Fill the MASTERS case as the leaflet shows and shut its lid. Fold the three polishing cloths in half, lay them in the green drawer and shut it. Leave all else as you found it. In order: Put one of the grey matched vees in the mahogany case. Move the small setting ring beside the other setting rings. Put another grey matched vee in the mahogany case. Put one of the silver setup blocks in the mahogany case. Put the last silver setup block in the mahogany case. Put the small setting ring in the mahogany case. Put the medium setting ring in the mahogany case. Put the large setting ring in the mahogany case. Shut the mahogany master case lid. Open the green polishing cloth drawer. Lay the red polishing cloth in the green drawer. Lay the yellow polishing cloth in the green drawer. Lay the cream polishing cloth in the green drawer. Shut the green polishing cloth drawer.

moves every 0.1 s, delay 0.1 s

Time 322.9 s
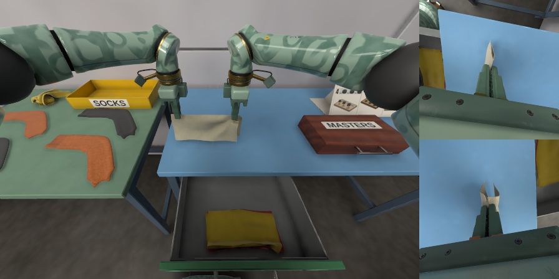C546 R522576354500600500496500400002e572520302 L470579355500600500505500600003e423517300 E500546

hold
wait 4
R504499494 L504499494
R509499488 L509499487501499500500
R515498482 L514498480
R517498478500499501500 L517498476500499500500
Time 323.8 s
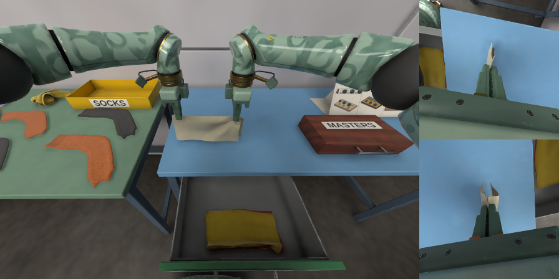C546 R524576352501600501496501400002e576520301 L472579352500600500505500600003e422516299 E500546

R518498476 L518498475
R519499475 L519498475
R519499475500499500500 L518499474499499500500
R518499476 L517500474
R518499476 L517499474500499500500
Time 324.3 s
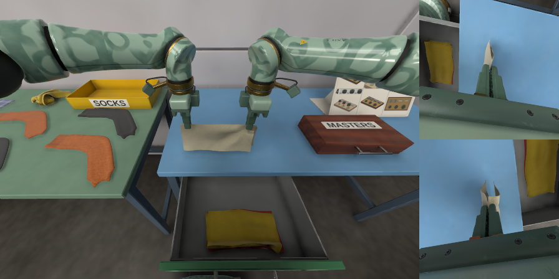C546 R535576338499600502498502400002e595518294 L483579338499600500503500600003e422514299 E500546

R518500475 L517499474
R517502475499499500500 L517502474
R516505476 L517505475500499500500
R516508476 L516508475
R516511476 L515510476
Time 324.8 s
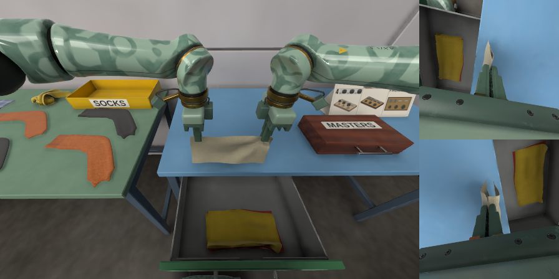C546 R543577327499600501498501400002e605519288 L491580326500600501502499600003e424513299 E500546

R515513477500499500500 L514513477499499500500
R513516479 L514516478
R512519481 L512519479
R510521483499500500500 L511521482499500500500
R508524487498499500500 L509524486
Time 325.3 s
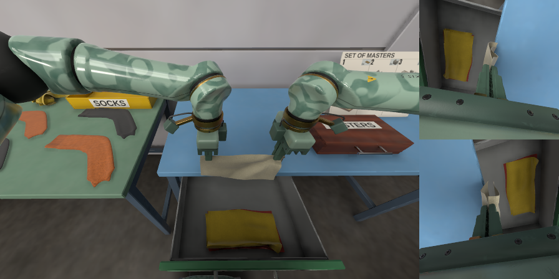C546 R552587314499600501499501400002e616525280 L500589313500600501501499600003e430519302 E500546

R506527490497499500500 L507527489498499500500
R505528492 L505529491497499500500
R504528493498500500500 L504529494498500500500
R502528494498500500500 L502529496498500500500
R501528496498500500500 L501529496498500500500
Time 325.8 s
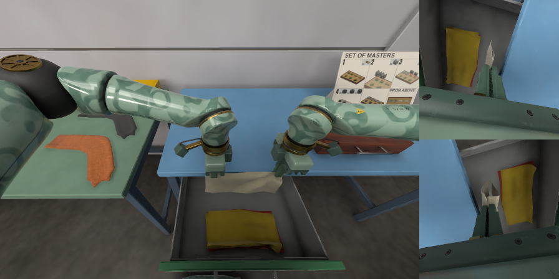C546 R555602310499600497500497400002e618533280 L503604308499600497500503600003e434529304 E500546

R500528497498500500500 L500529497497500500500
R500527498498500500500 L500529498
R500521499498500500500 L500523499498500499500
R500515499 L500515499
R500507499 L500507499
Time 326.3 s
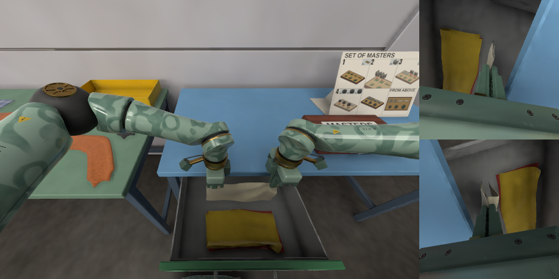C546 R555615309500600493500493400002e617539281 L503618307499600493500507600003e435537305 E500546

R500502499500500500500
L500499500
hold
hold
hold
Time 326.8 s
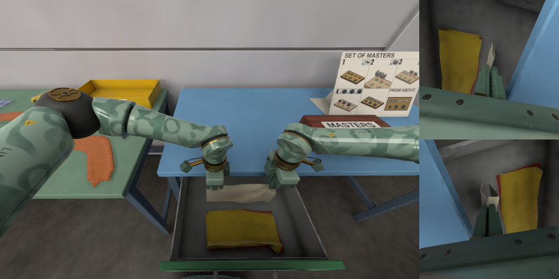C546 R555617309500600493500493400002e616540281 L503620307500600492501508600003e436538305 E500546

hold
L500499500
hold
hold
hold
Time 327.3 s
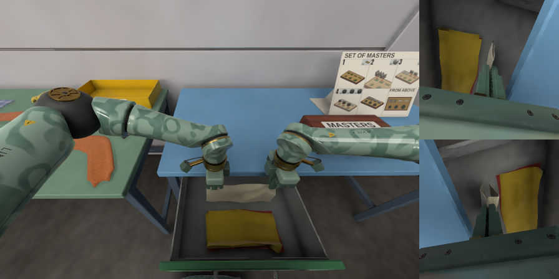C546 R555617309500600493500493400002e616540282 L503620307500600492500508600003e436538305 E500546

R500503499 L500503499
R500506498 L500507499499499501500
R499509495499500500500 L500510496
R499510492498500500500 L500510492498500500500
R500507488498500500500 L499508488
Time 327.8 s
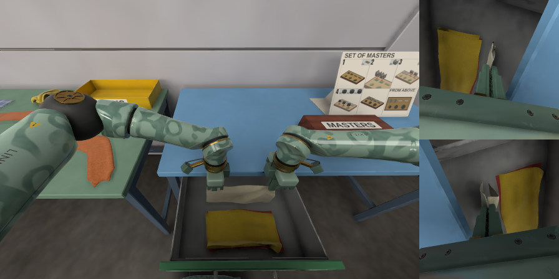C546 R555620308500600492500492400002e616542282 L503623306499600491500509600003e436540305 E500546

R500504484 L499505485498500500500
R500502483499500500500 L500502484
R501502483498500500500 L500502483498500500500
R501502484498500500500 L500502484498500500500
R500502484498500500500 L500503484498500500500
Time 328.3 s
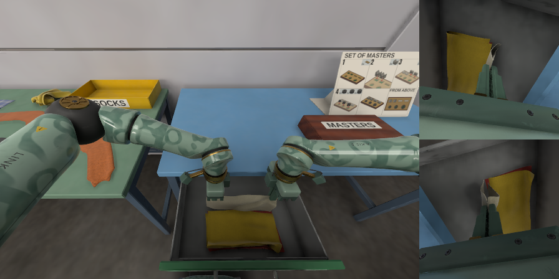C546 R555623299500599489500489401002e618544279 L503626298499599488500512599003e436543305 E500546

R500503484497500500500 L500504484498500500500
R500504485 L500504484498500500500
R500503488498500500500 L500503488498500500500
R500502491 L500502491
L500501495
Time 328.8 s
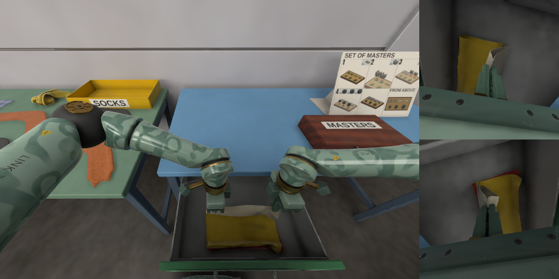C546 R555625292500599485500485401002e619545278 L503628291499599485500515599003e436545305 E500546

hold
hold
hold
hold
hold
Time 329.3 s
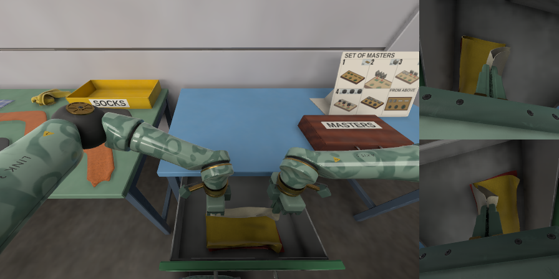C546 R555625291500599485500485401002e619545278 L503628290499599484500516599003e436546305 E500546

hold
R500502496 L500502497
R500505493 L500505494
R500508490499500500500 L500509490499500500500
R500511488 L500511488
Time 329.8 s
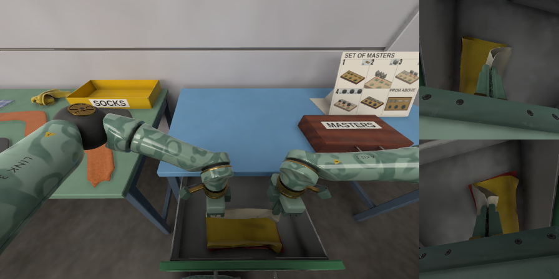C546 R555626290500599485500485401002e619546278 L504629289499599485500515599003e437546304 E500546

R500512488499500500500 L500512488499500500500
R500512488 L500512488499501500500
R500512488499500500500 L500512488
R500512488 L500513489499500500500
R499512489499499500500 L500513489
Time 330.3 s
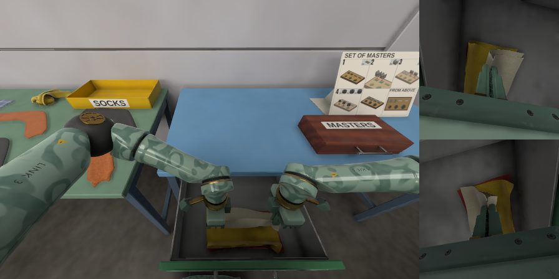C546 R555634283500599483500483401002e619551277 L504636282499598483501517598003e439553304 E500546

R499512488 L500513489499500500500
R500512489498500500500 L500512489498500500500
R500513489 L500513489
R500513489498500500500 L500514489498500500500
R501513489498500500500 L500513490498500500500
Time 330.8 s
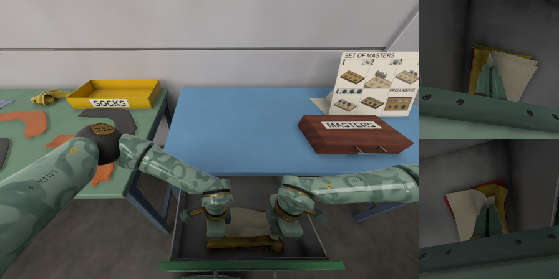C546 R555641277500598480501480402002e618556276 L504644276499598480500520598003e440559302 E500546

R500510492 L500509492
R500506494 L500506494499500499500
R500503497499500500500 L500503497
hold
hold
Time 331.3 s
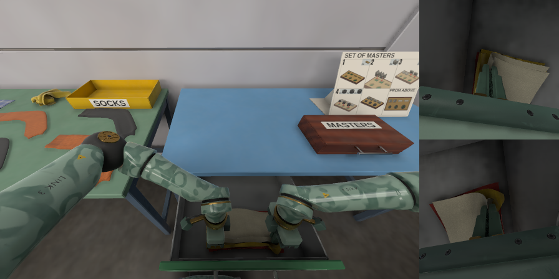C546 R555645274500598478501478402002e618558276 L504648273500598478501522598003e440562301 E500546

R500499499
R500499499500500500520 L499500499500500501520
hold
L500500500500500500500
hold
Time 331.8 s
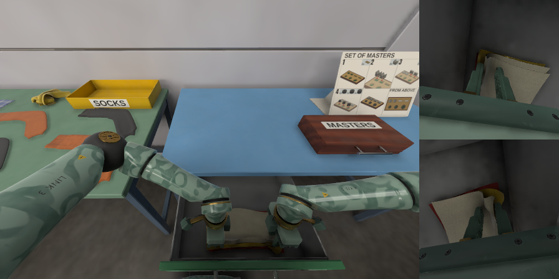C546 R555645274500598478501478402022e618558276 L504648273499597478500522597023e441562301 E500546

hold
hold
R500500499 L500499498
R500500497498500500500 L500499497498500500500
R500500495497500500500 L500499495496500500500
R499499494496500500500 L500500494495500499500
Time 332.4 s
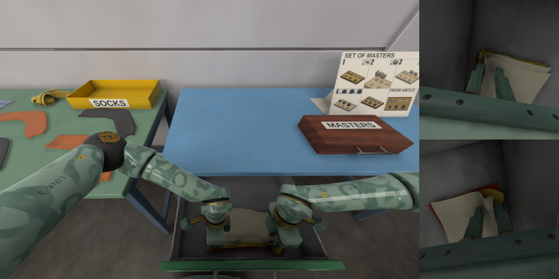C546 R555645274500597477501477403022e618558276 L504648272499597477500523597023e440562301 E500546

R500499493495500500500 L500500493495500499500
R500500493494501500500 L500500493495500500500
R500501494494501500500e497499503 L500500493495499500500
R500501494495500500500 L500500493495500500500
R500500494496500500500 L500500494495500500500
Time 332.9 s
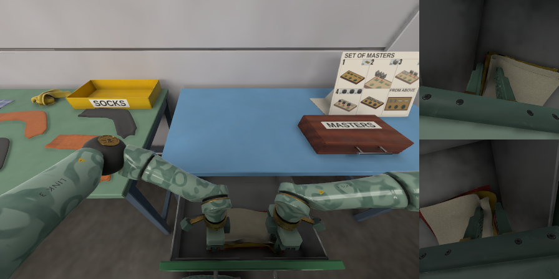C546 R555646270500595467500467405022e617558277 L504648269500595467500533595023e439565301 E500546

R500500494496500500500 L500501495496500500500
R500500496497500500500 L500501497497500500500
L500500498
hold
hold
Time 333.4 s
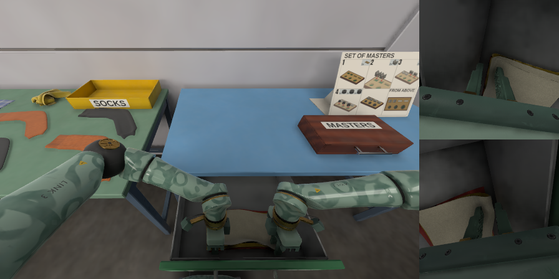C546 R555646268500592462500462408022e617559277 L504649267500592461500539592023e439566300 E500546

R500492502500500500503 L500494501
R501483506501499500504 L500488503501500500504
R501475509503499500500 L499483506502500500500
R500470512504500499500 L500479508502500500500
R499468514504500499500 L500477509503500500500
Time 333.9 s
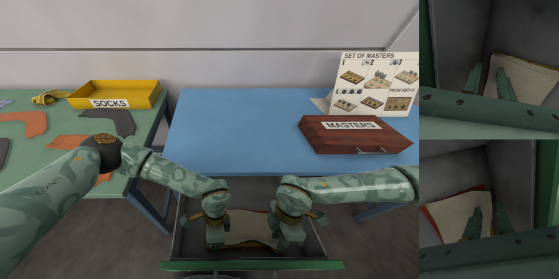C546 R555636272500594465500465406026e619553277 L504642269500593463500537593027e438561302 E500546

R498468515505500500503 L500477509503500500500
R499468515505500500500 L500477509503500500500
R501469515505500500504 L500477509504500500503
R503469516506500500500 L500478510504500500500
R505469516506500500505 L500478510504501500500
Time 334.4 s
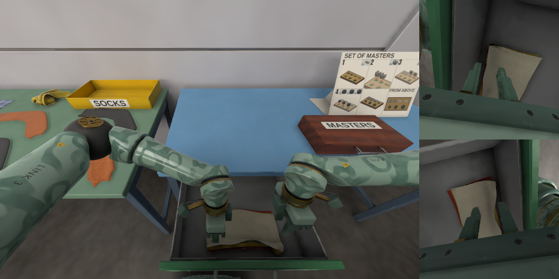C546 R555620280500597474500474403033e621545276 L504631274500595469500531595030e436553303 E500546

R508470517505500500500 L499478510504501500500
R511471517505499500504 L499478510503500500500
R512472517505499499500 L498478511503500500500
R514472517505500499505 L497478512503500500497
R516474518505500500500 L496479512503499500500
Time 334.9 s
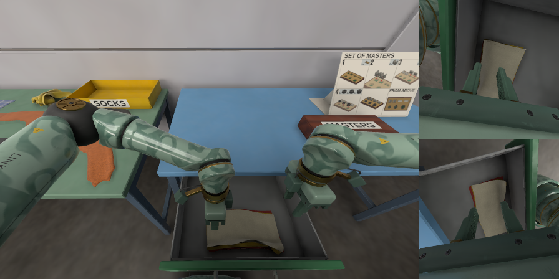C546 R560604289500599484501484401047e625536271 L503619280500597476501524597030e435544305 E500546

R517476519505500500507 L495480512503499501497
R520478520505500499500 L494480513503500500500
R523481519505500499507 L493481514503500500500
R525484518505500500500 L492482513503500500500
R528486517505500500506 L492482513503500500497
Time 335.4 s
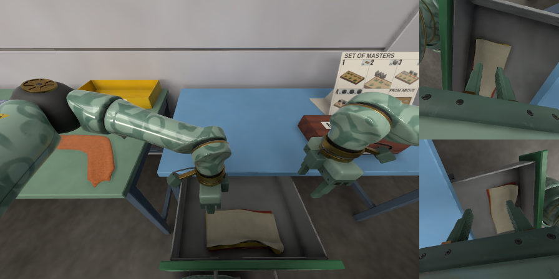C546 R572592299500600493501493400061e630531262 L500608288500598481500519598024e430535304 E500546

R530489516504500499500 L491482514503500500500
R530491515503500499500 L490483514503500500500
R524495511503500499500 L492487511
R517497507 L494491507502499500500
R509498503501500500500 L497495503
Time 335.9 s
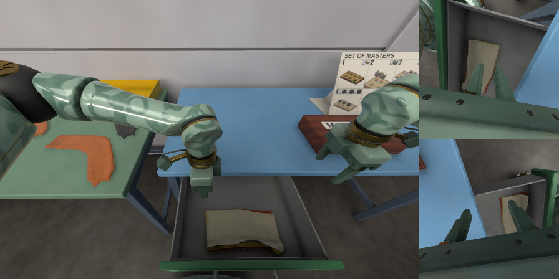C546 R587587307500600500501500400067e634531252 L495599295501599486499514599021e424527302 E500546

R502499501500500500503
hold
hold
hold
hold
L505502499500500500497
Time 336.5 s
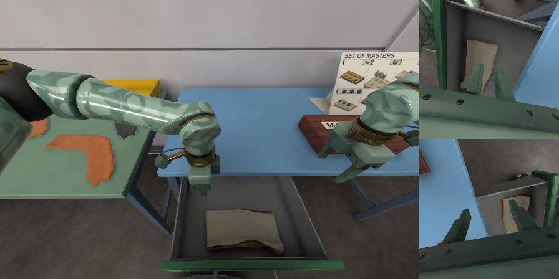C546 R587587308500600500501500400070e634532252 L495599295501599487499513599021e424526302 E500546

L511505498499500500496
L517508497
L521510496
L522511495500500500500
L522512495500500500496
